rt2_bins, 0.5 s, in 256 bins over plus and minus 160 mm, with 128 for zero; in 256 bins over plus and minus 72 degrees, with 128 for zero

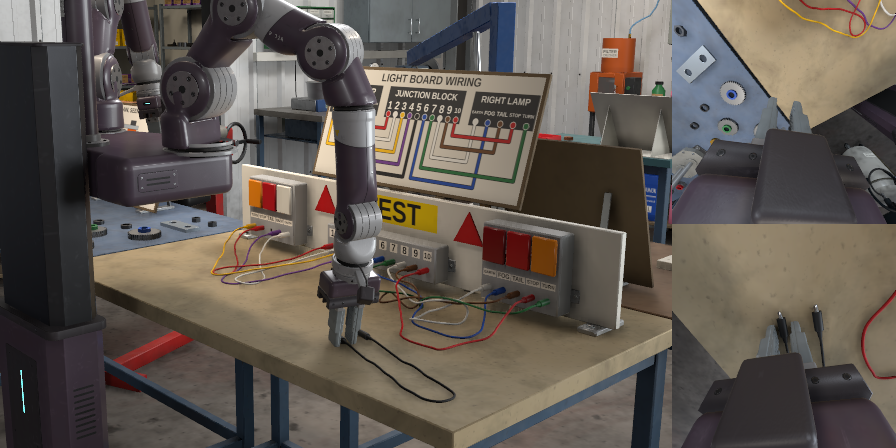R 202 -399 15, 7 23 -97, 95 -31 0, 21. L 331 373 261, 9 -10 -99, -71 -71 1, 21. Base. Camera -802 -1442 530, 67 71 -21, 73 -69 0

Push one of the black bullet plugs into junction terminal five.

0 128 128 126 128 128 128 255 128 128 128 128 128 128 198 128 128 128
